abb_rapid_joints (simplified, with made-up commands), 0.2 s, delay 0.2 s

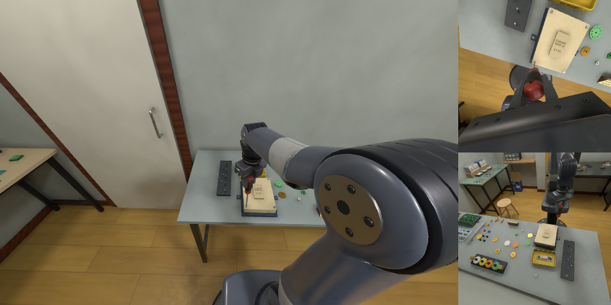R joints -13 12 96 -1 72 -21, 412 82 1030, 1 -1 -100, 56 -83 1, 31. Torso joints 469. Base. Camera 26 155 1504, 77 1 -64, 2 -100 0
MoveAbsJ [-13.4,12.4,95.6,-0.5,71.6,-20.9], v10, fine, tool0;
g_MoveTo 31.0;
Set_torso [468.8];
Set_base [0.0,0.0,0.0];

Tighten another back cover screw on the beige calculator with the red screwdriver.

MoveAbsJ [-13.4,12.3,95.6,-0.4,71.8,-74.3], v10, fine, tool0;
g_MoveTo 21.3;
